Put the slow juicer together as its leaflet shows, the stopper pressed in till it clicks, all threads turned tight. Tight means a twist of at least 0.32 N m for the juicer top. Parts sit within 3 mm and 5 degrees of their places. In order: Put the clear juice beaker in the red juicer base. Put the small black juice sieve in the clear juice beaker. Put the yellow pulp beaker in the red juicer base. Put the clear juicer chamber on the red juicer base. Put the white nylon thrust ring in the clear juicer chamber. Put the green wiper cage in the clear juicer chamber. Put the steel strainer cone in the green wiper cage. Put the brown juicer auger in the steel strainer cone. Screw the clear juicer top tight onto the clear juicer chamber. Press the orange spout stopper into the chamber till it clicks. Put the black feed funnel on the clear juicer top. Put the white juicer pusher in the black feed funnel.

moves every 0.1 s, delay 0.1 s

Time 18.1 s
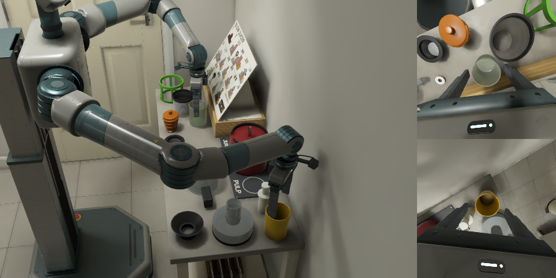C539 R557776505500600500451500413108e478702471 L487793662500600500508500600104e440691725

hold
hold
hold
L499499500500500500460
L499499500500500500460
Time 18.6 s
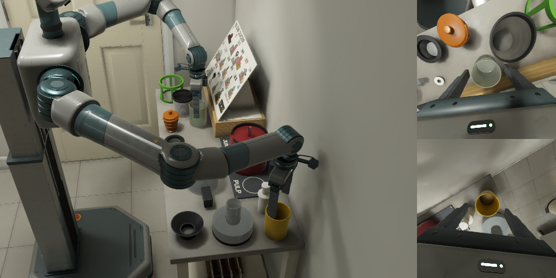C539 R557776505500600500451500413108e478702471 L487794662500600500508500600095e440692725

L499499500500500500460
L499499500500500500490
L499499500500500500490
L499499500500500500490
L499497500
L499492500
L499484497500498500500
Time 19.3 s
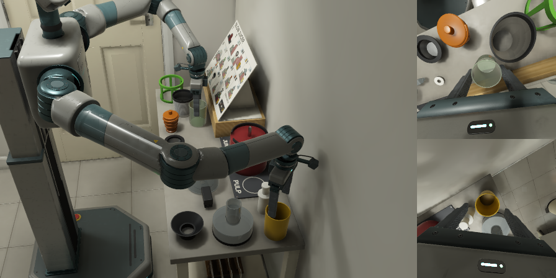C539 R557776505500600500451500413108e478702471 L487794662500600500508500600078e440692725

L499473492500495500500
L499464483500489500500
L499456470500481500500
L501453459500474500500
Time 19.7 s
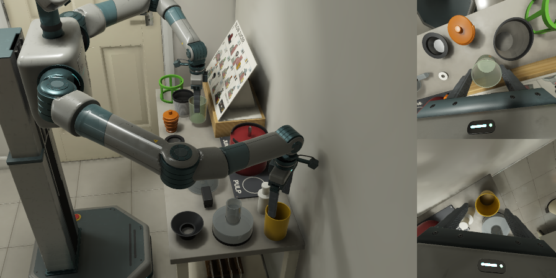C539 R557776505500600500451500413108e478702471 L487784658500600500498500600078e441687724

L504452450500468500500
L508454446500465500500e532477466
L513457443500462500500e535477460
L520460444499459500500e535477456
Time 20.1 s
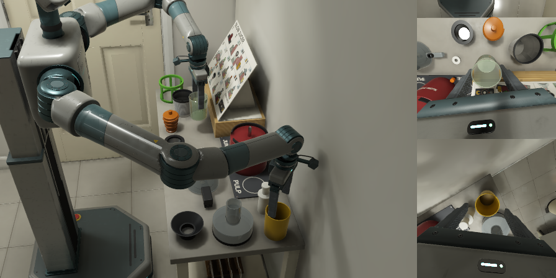C539 R557776505500600500451500413108e478702471 L490770642500600501463499593078e450680714

L528464446499457500500
L537469452499457500500
L543476460500458500500
L547487470500460499500
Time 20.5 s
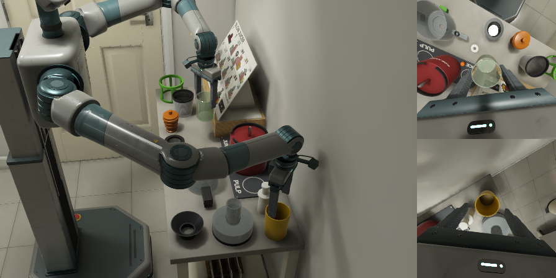C539 R557776504500600500451500413108e478702471 L500760627499600500426499567078e460675700

L548501480500463499500
L549516488500464499500
L551530495500464499500
L552540500500465499500
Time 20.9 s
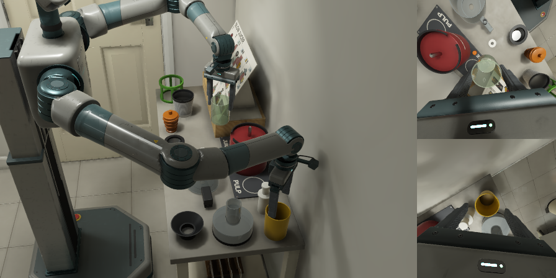C539 R557776504500600500451500413108e478702471 L515763621499600500406499533078e467678688

L551546504500466498500
L545548507500470498500
L537546508500475498500
L525540507500482499500
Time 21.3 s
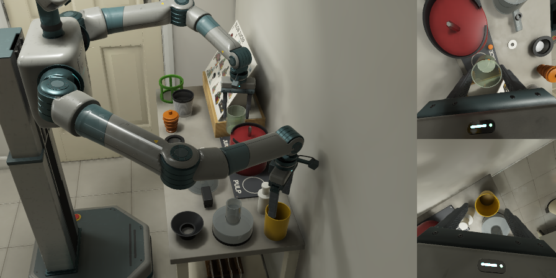C539 R557776504500600500451500413108e478702471 L530777622499600500400499499078e471688680

L514531505
L506522504
L502514502e502508492
L500508502
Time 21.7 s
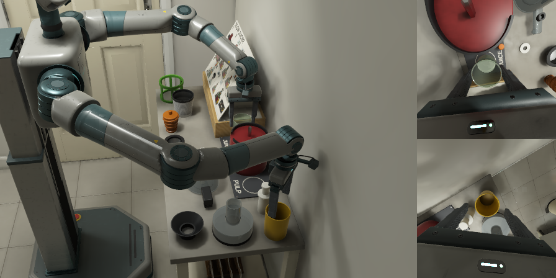C539 R557776504500600500451500413108e478702470 L534786623499600500400499490078e472694676

L499504501500500499500
hold
hold
hold
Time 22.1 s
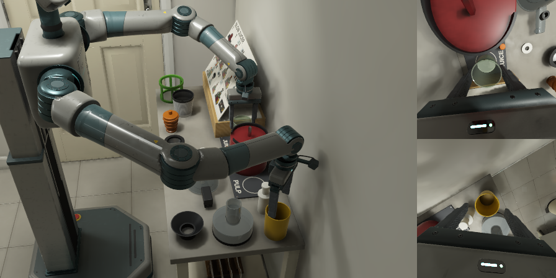C539 R557776504500600500451500413108e478702471 L534787622500600500400500490078e472693676

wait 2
L499501500
L499504499
L499508499
L499510499
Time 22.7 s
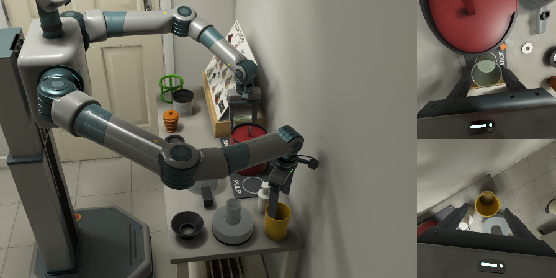C539 R557776504500600500451500413108e478702471 L534788622500600500400500490078e472694675

L499510500
L499509500
L499506501
hold
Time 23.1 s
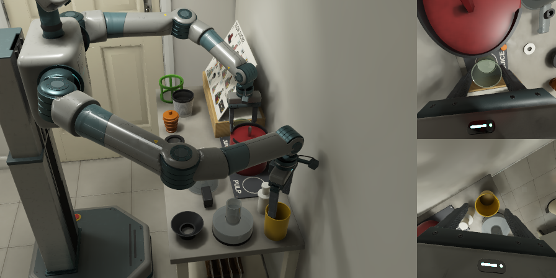C539 R557776504500600500451500413108e478702471 L534791622500600500400500490078e472696675

hold
hold
hold
L498499500500500500522
hold
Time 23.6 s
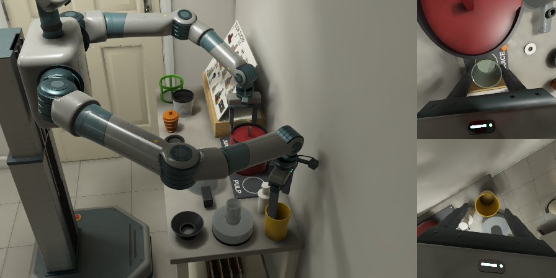C539 R557776504500600500451500413108e478702471 L534792622500600500400500490090e472697675

hold
hold
L499497501
L499493501
L499483501
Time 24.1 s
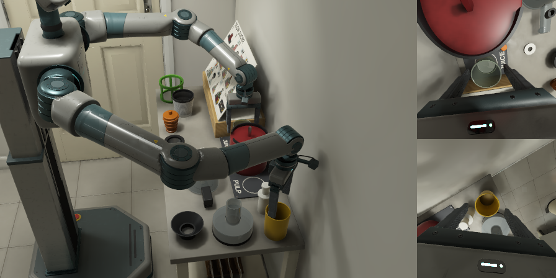C539 R557776504500600500451500413108e478702471 L534791622500600500400500491100e472696675

L499472501
L496462501
L491457501
L481460500
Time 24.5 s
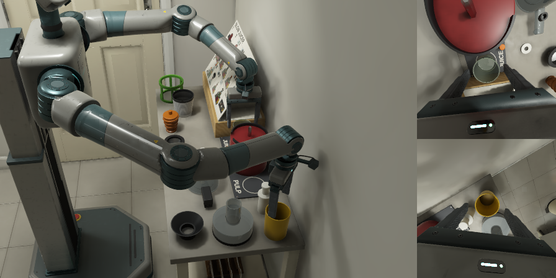C539 R557776504500600500451500413108e478702471 L534782622500600500400500491100e472690677

L470469499
L456482499
L445494499
L436505499
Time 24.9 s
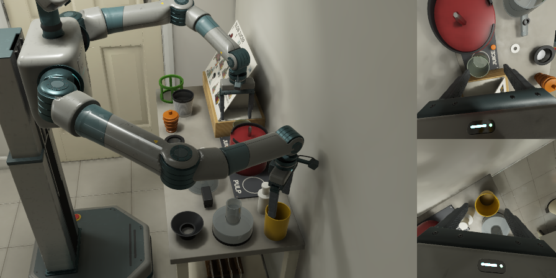C539 R557776504500600500451500413108e478702471 L523775622501600500400501490100e469684685

L431511498
L429515498500500501505e489501523
L428518498e489503520
L428519498500500501504
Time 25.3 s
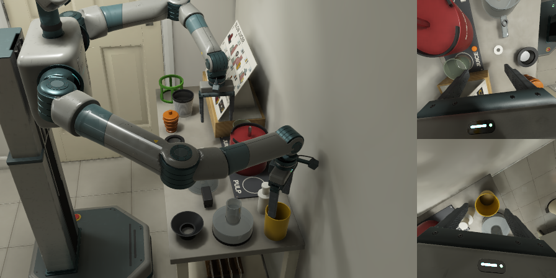C539 R557776505500600500451500413108e478702471 L502779621501600500400501491105e465684693

L427519498
L428518498
L428519498
L433521498
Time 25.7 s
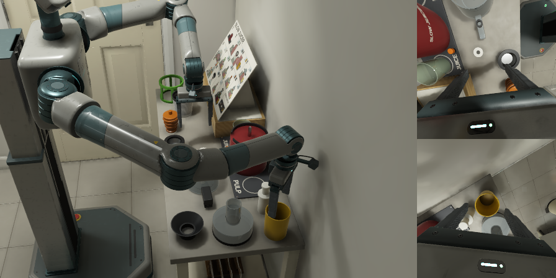C539 R557776504500600500451500413108e478703470 L480785620501600501400501491109e463687698

L441523499e497521505
L454523499e499519501
L469522500
L482518499
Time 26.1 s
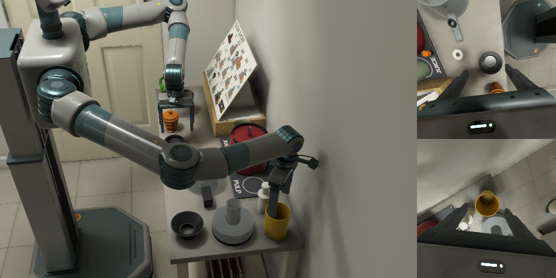C539 R557776505500600500451500413108e478702471 L465792620500600500400500490109e462693698

L492513500
L496508500
hold
hold
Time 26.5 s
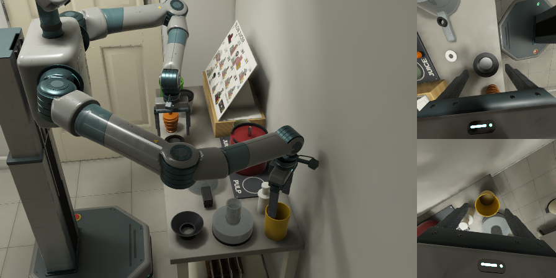C539 R557776505500600500451500413108e478702471 L463796620500600500400500490109e462696698

L499500501
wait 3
L499503500
L499507500
L499515499
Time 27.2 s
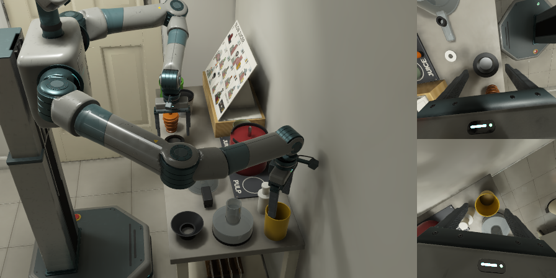C539 R557776504500600500451500413108e478702471 L463796620500600500400500490109e462697698

L500521499
L500524499
L500523500
L499519500
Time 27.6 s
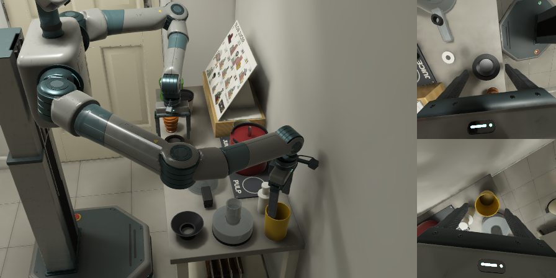C539 R557776504500600500451500413108e478702471 L463803619500600500400500490109e462702697

L499514501
hold
hold
hold
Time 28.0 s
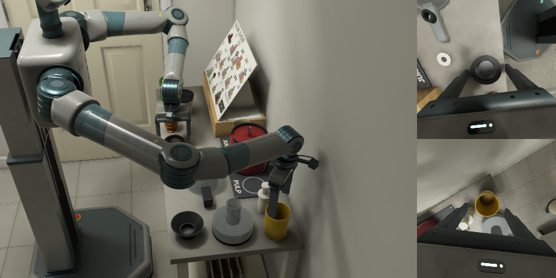C539 R557776505500600500451500413108e478702471 L463807620500600500400500491109e462705697

hold
L499500500500500500460
L499499500500500500460
L499499500500500500460
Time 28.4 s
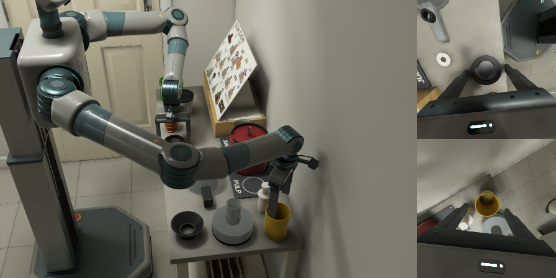C539 R557776504500600500451500413108e478702471 L463807619500600500400500491087e462705696

L499499501500500500490
L499498501500500500490
L499494501500500500490
L501488500e502489500
L507477500e503481500
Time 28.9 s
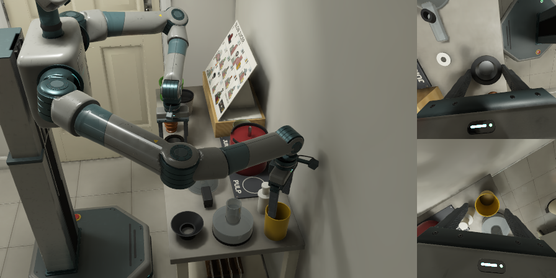C539 R557776505500600500451500413108e478702471 L463806620500600500400500490087e462704697

L515467499e503474502
L529459498e504468500
L542454498e505463497
L553453499e505462496
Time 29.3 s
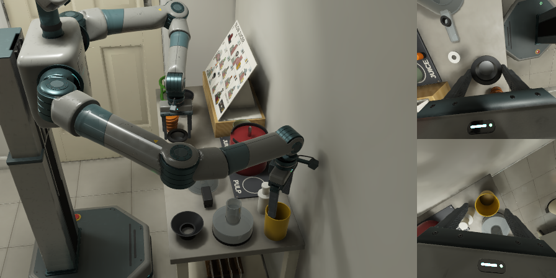C539 R557776505500600500451500413108e478702471 L470795619500600501400500491087e463695697

Re502501504 L559454500e505466493
L562455501e505469491
L563455502
L563455503
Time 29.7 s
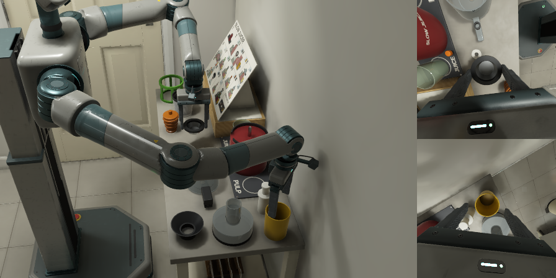C539 R557776504500600500451500413108e478702471 L489782619499600501400499491087e464684694

L564455504
L564457504
L565459506
L565465507
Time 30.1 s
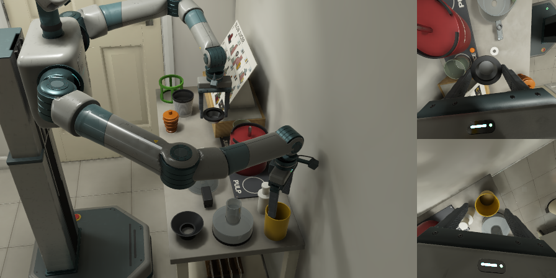C539 R557776504500600500451500413108e478702471 L509768620499600501400499490087e466678689

L563473507
L556488508
L546504507
L534523505
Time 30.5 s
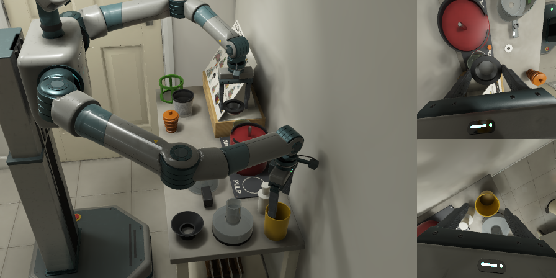C539 R557776504500600500451500413108e478702471 L528763621499600500400499491087e470679681

L522536504
L512539503
L505533502
L501522501
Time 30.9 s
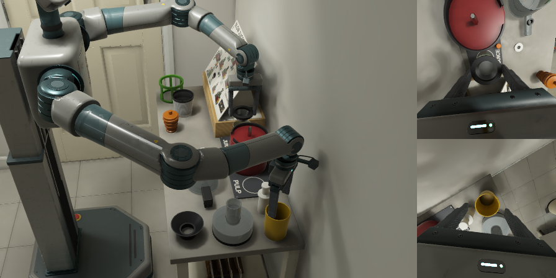C539 R557776504500600500451500413108e478702471 L534774622499600501400499490087e472686677

L499514501
L499507501
hold
hold
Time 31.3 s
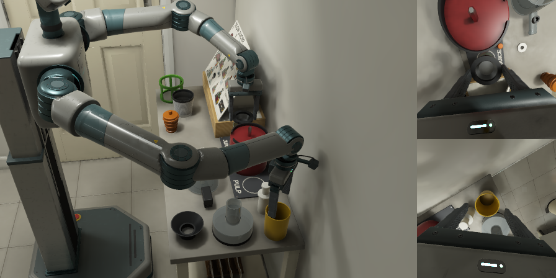C539 R557776504500600500451500413108e478702470 L534777622500600501400500490087e472688677

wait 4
L498499501
hold
hold
R499503500 L498501501
R499508500 L498504501
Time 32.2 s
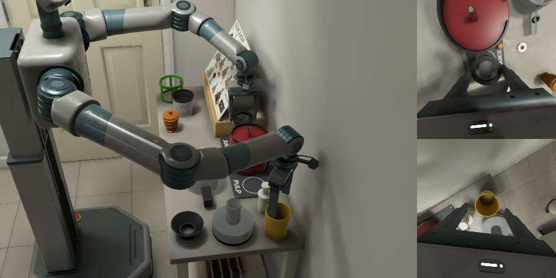C539 R557776504500600500451500413108e478702471 L534778622500600501400500490087e472688677

R499519499 L499508501e501503495
R499527499 L499510501e501505495
R499531499 L499511501
R499531500 L499512501
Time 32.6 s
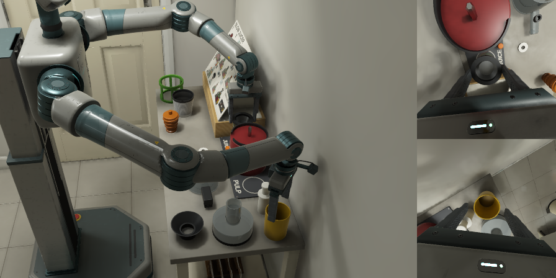C539 R557784504500600500451500413108e478705472 L534781622500600501400500491087e472689676

R499525500 L499512501
R499518501 L499511501
L499509501
L498508501
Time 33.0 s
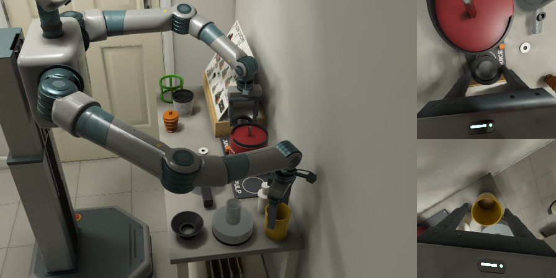C539 R557791504500600500451500413108e478709473 L534784623499600501400500490087e472692676

hold
hold
hold
hold
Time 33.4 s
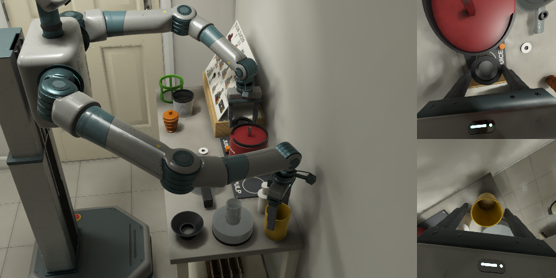C539 R557791504500600500451500413108e478709473 L534786623500600500400500490087e472692676

R498499501500500500460 L499500501500500500516
R498499501500500500460
R499499501500500500460
R499499500500500500490
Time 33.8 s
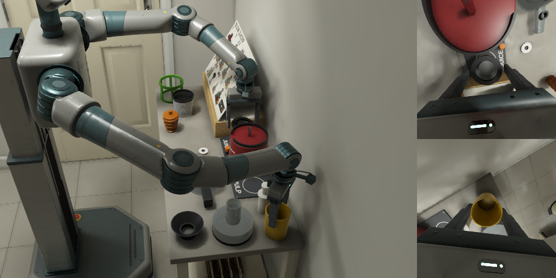C539 R557791504500600500451500413083e478709473 L534786623500600501400500490103e472693676

R499498500500500500490 L499498501
R499493500500500500490 L499494501
R498487501 L498488500
R499473501 L498477500
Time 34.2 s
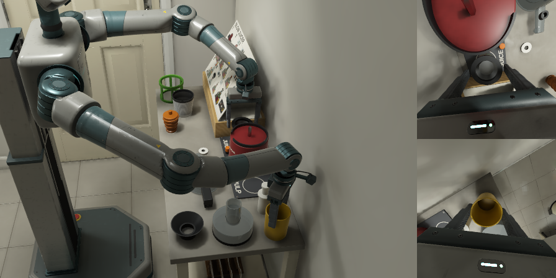C539 R557791504500600500451500413083e478708473 L534785623499600501400500491103e472692676

R498460501 L495466500
R498444501 L488459500
R498433502 L477457500500499500500
R497427506500502500500 L463463500
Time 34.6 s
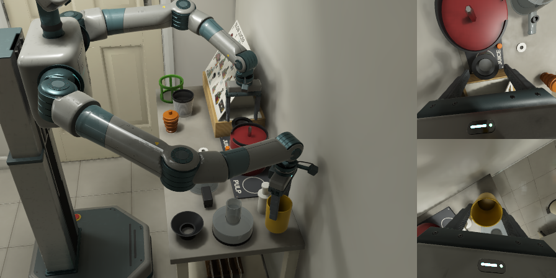C539 R557776504500600500451500413083e478702470 L532774622500600501400500490103e471685679

R495428514500505500500 L451471502500498500500
R492438526500510500500 L446481504
R489451538500515500500 L444490507499498500487
R486468549500519500500 L441495511499498501500e482490534
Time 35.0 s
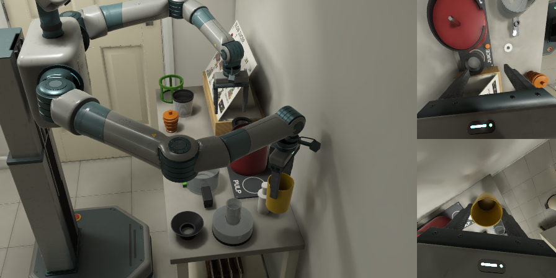C539 R555757510500600500444500417083e479693471 L517767623501600501401501489090e467679689

R484481555500522500500 L437499516499498501487e480491535
R483490560500524500500 L434502522500498501500
R482496564500525500500 L432505527500497501487
R481501566500526500500 L433508533
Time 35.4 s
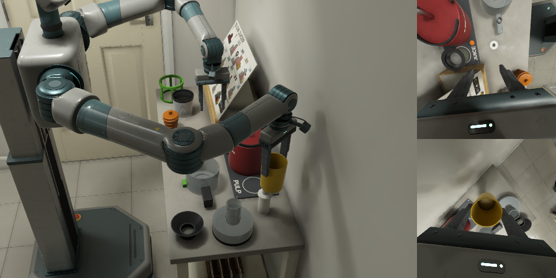C539 R551752527500600500425500434083e482692476 L498767629501600500401501486064e459676701

R481506567500526500500 L437510537500497501500
R482518564500526500500 L441512541
R483530560500524500500 L446514543500498501500
R486546550501520500500 L453513542500498501500e461508542
